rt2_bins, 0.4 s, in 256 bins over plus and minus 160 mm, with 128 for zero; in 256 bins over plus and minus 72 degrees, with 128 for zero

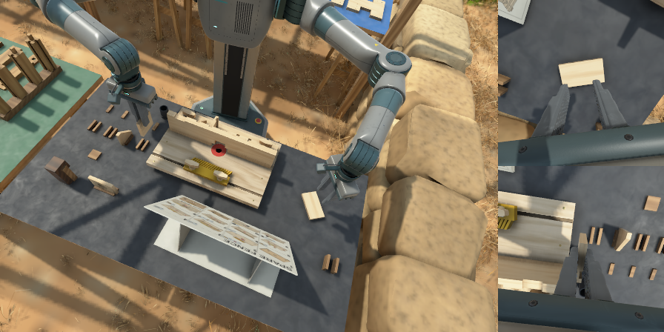R 609 -197 987, 0 0 -100, -17 -99 0, 11. L 705 453 930, -1 0 -100, -93 -38 0, 40. Base. Camera 1116 159 1748, -49 3 -87, -18 98 13

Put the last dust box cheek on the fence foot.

0 126 209 144 128 128 128 255 128 129 128 128 128 128 176 128 128 128
